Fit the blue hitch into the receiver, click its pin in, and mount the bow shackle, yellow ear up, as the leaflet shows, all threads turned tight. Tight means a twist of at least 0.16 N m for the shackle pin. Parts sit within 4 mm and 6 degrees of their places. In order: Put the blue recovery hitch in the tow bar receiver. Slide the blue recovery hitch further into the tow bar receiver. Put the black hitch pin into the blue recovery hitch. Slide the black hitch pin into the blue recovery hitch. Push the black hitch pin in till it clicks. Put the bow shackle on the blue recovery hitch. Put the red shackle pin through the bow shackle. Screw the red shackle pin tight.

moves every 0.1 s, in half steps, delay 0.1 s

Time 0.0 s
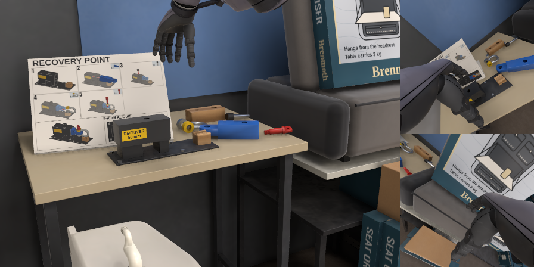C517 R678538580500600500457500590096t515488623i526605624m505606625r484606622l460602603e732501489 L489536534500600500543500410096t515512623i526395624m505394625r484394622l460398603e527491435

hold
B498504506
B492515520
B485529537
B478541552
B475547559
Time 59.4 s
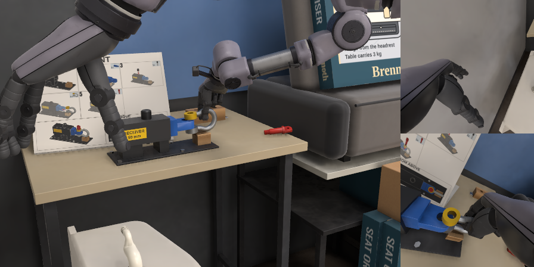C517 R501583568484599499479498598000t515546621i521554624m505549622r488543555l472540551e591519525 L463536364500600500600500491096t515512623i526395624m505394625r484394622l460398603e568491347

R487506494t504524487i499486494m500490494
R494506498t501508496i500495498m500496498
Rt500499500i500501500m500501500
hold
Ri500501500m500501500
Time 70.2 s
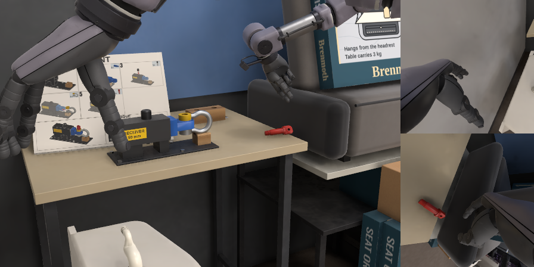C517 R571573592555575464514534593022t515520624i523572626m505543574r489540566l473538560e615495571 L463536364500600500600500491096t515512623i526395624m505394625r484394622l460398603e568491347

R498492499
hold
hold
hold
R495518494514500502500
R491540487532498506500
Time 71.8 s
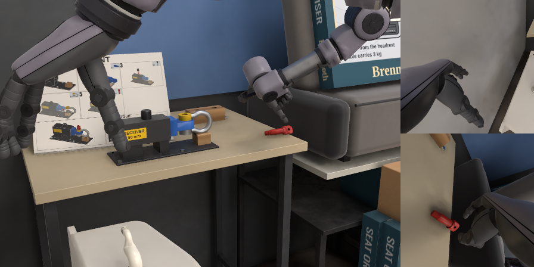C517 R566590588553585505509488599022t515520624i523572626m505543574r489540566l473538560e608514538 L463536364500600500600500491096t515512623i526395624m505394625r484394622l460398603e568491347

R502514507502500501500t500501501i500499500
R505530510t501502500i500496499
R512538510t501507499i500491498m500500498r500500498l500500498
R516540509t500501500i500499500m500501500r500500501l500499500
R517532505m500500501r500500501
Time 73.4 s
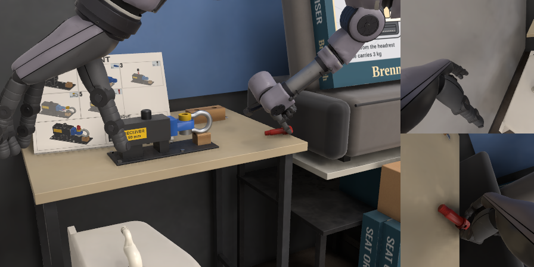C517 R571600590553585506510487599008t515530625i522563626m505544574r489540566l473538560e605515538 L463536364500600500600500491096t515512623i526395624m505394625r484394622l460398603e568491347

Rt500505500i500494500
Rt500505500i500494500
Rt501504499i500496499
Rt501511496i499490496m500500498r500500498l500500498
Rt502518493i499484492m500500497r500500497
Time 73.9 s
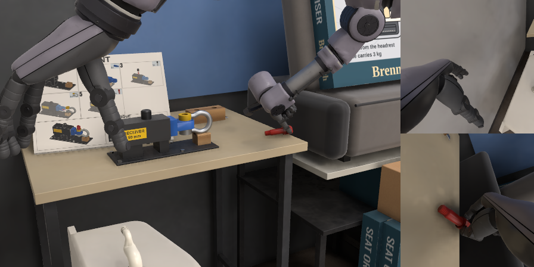C517 R571600590553585506510487599001t515534625i521557626m505544574r489540566l473538560e605515538 L463536364500600500600500491096t515512623i526395624m505394625r484394622l460398603e568491347

Rt502519493i498483492m500500497l500500497
Rt502515495i499486494m500500497r500500497
Rt502509497i499492497m500500497r500500497l500500498
Rt502507498i499494498m500500497l500500498
Rm500500497r500500497l500500498
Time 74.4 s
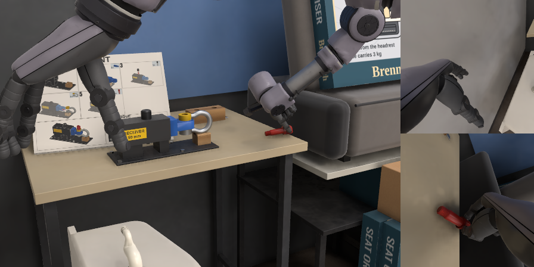C517 R571600590553585506510487599000t514537624i521555625m505544569r489540561l473538556e605515538 L463536364500600500600500491096t515512623i526395624m505394625r484394622l460398603e568491347

R498496499t502506498m500500497l500500498
R496482501500500508500t502505498i500495498m500500497r500501497l500501498
R494462500498500520500t502504499i500496499m500500497
R494444500497500529500m500501499r500502499
R490432499496500532500t501504499l500501500
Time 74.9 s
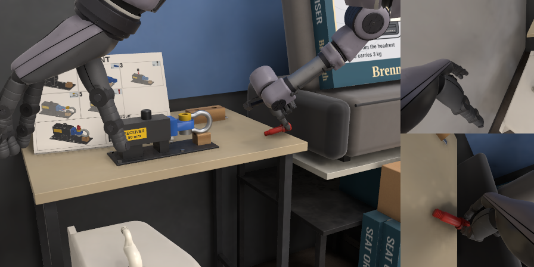C517 R569595590544590505511489599000t515536624i521556625m505544565r488541558l473539553e614511540 L463536364500600500600500491096t515512623i526395624m505394625r484394622l460398603e568491347

R488424498495500536500t501505499i500495498r500501501
R488420498495498536500t500506499i499494498
R480416490494488532500t500507498i499493497r500500499l500500499
R467412477494472527500t501508498m500500499
R452428460495450515500t502509497i499491497m500500498r500501498l500501498
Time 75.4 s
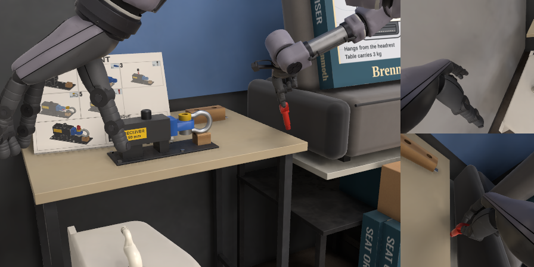C517 R564574588514599503506496600000t514537624i521556625m505545565r488542558l472539553e633495550 L463536364500600500600500491096t515512623i526395624m505394625r484394622l460398603e568491347

R435442446499428504500i499492497
R430456443503420499500
R430462447503420497500
R431466452503418497500
R430468455503416499500
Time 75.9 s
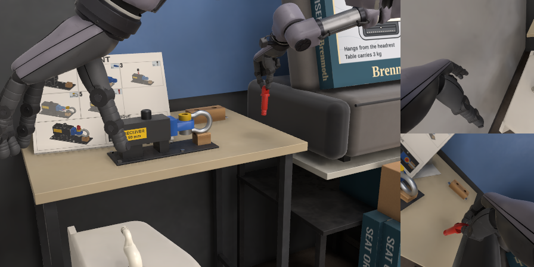C517 R546560575508599509443497582000t514537624i521555625m505545563r488543556l472540551e637494544 L463536364500600500600500491096t515512623i526395624m505394625r484394622l460398603e568491347

R431472458504414499500
R434476463504418501500
R432480469504418501500
R432482475504416501500
R434488477504418501500
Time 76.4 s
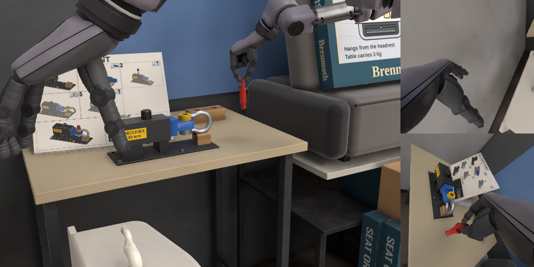C517 R529553565499599516403495525000t514537624i521555625m505545563r488543556l472540551e634494551 L463536364500600500600500491096t515512623i526395624m505394625r484394622l460398603e568491347

R433490481503418503500
R433494486501416503500
R433498494501416503500
R433502500501418504500
R432506502501416504500
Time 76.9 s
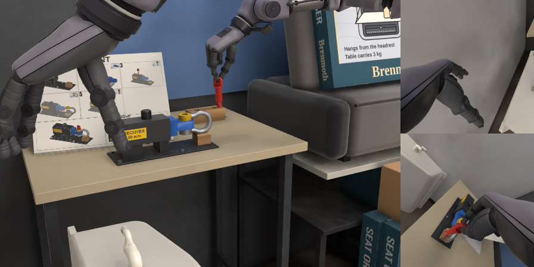C517 R511551561486598514414495450000t514537624i521555625m505545563r488543556l472540551e617490576 L463537364500600500600500491096t515512623i526395624m505394625r484394622l460398603e568491347

R434508509501418504500t503508498m500501499
R434510511499418504500
R435510513497422503500
R442510511497430503500
R457508510497448503500
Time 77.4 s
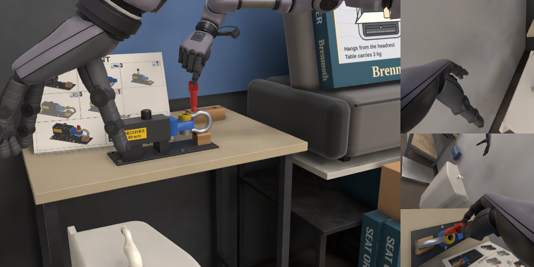C517 R494554562476597499473493404000t514537624i521555625m505546562r488543556l472540551e589497580 L463536364500600500600500491096t515512623i526395624m505394625r484394622l460398603e568491347

R473506506497468501500
R486504504500482500500
hold
R497500501
hold
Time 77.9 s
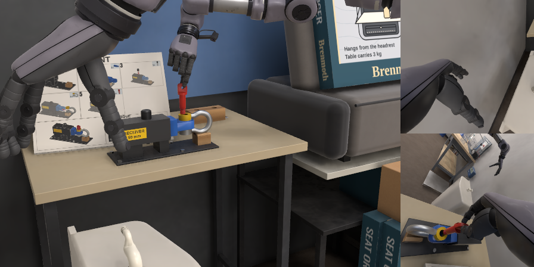C517 R488556563476597491501491400000t515537624i521555625m505546562r488543556l472540551e573502574 L463536364500600500600500491096t515512623i526395624m505394625r484394622l460398603e568491347

R498498499
hold
R500498500
R501494503501498496500
R505492506500498494500
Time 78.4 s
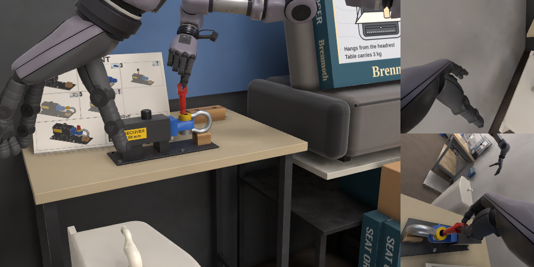C517 R488556563476597491501491400000t515537624i521555625m505546562r488543556l472540551e572502574 L463536364500600500600500491096t515512623i526395624m505394625r484394622l460398603e568491347

R503490505500500494500
R503494505
R501502503501500498500
R502508501
R500512500
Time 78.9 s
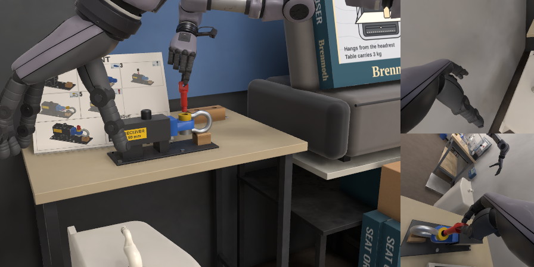C517 R488555564481598492501492400000t515537624i521555625m505546562r488543556l472540551e572502574 L463536364500600500600500491096t515512623i526395624m505394625r484394622l460398603e568491347

R500514500
R500516500
R500514500
R498508499
hold
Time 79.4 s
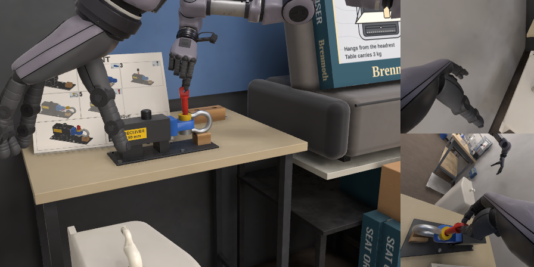C517 R488559564481598491501492400000t515537624i521555625m505546562r488543556l472540551e571504572 L463536364500600500600500491096t515512623i526395624m505394625r484394622l460398603e568491347

hold
hold
R501508498t503513495i499488495m500499501
R501516496501500498500t503517494i499485494
R499520496502500492500
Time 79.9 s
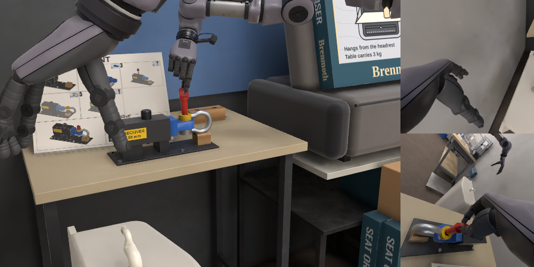C517 R488560564480598492501492400000t515537624i521555625m505545563r488543556l472540551e571504571 L463536364500600500600500491096t515512623i526395624m505394625r484394622l460398603e568491347

R496520499506500487500i499484493
R494524498510500482500m500500499
R495526496511500476500
R495522496508500480500
R496516499506506487500
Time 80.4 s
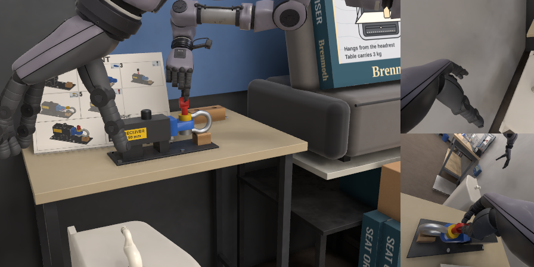C517 R488567563494600497501497400000t513538624i521555625m505545563r488543556l472540551e562507564 L463536364500600500600500491096t515512623i526395624m505394625r484394622l460398603e568491347

R500508500504544493500
R501506498503584499500
R503502499500604500500t506516494
R501502498499606502500
R501502498499608502500
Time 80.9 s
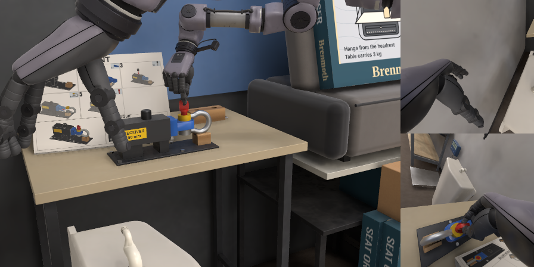C517 R488569563501600501451501413000t511538624i521554625m505545562r488543556l472540551e573509564 L463537364500600500600500491096t515512623i526395624m505394625r484394622l460398603e568491347

R501502498499606502500t509516494i499486494
R500500500501608503500
R501500498501608503500
R501500498501608503500
R501500498502608501500
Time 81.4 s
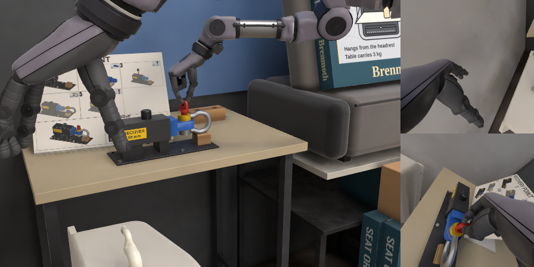C517 R488569563501600499400501504000t512538624i521555625m505545562r488543556l472540551e591516544 L463536364500600500600500491096t515512623i526395624m505394625r484394622l460398603e568491347

R501502498502610501500
R500502500503608499500
R500500500503606499500
R501500498503608499500
R500500500503606499500
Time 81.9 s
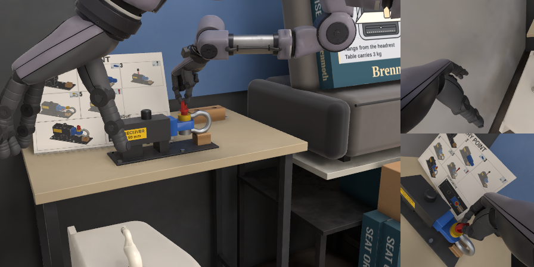C517 R488569563500600499450501587000t513538624i521555625m505545562r488543556l472540551e578520521 L463536364500600500600500491096t515512623i526395624m505394625r484394622l460398603e568491347

R500502500503608499500t506512496i499488495
R500502500501608498500t502504499i500496499
R500500500501598496500t500499500i500501500
R502498501501564496500
R503498499501524498500i500501500
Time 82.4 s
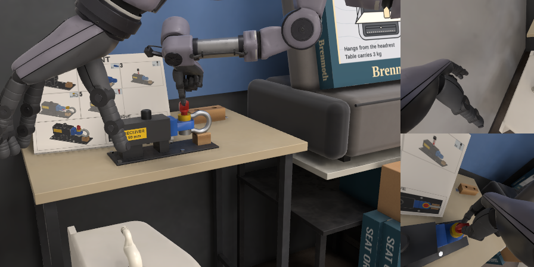C517 R487569563499600500540500591000t512537624i521556625m505545562r488543556l472540551e556517519 L463536364500600500600500491096t515512623i526395624m505394625r484394622l460398603e568491347

R503498499t501500500i500501500
R500496500t500498500i500503500
R500486500t501493500i500507500m500499503r500499503l500499502
R500478500t502491500i501509500m500499506r500499505l500499504
R497482501t502494500i500505500r500499505l500499504
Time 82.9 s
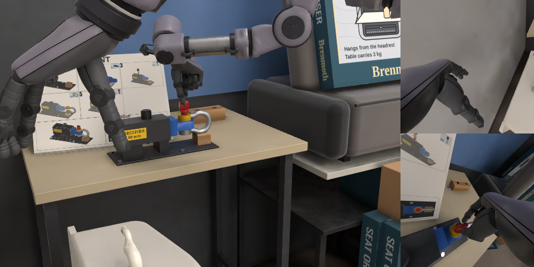C517 R488567563500600500545500589003t513534624i522560625m505544563r488543557l472540551e556516520 L463536364500600500600500491096t515512623i526395624m505394625r484394622l460398603e568491347

R495486503m500500506r500499505l500499505
Rt501500500m500500506r500499504l500499504
Rm500500505r500498504l500499504
R500500500l500499502
hold
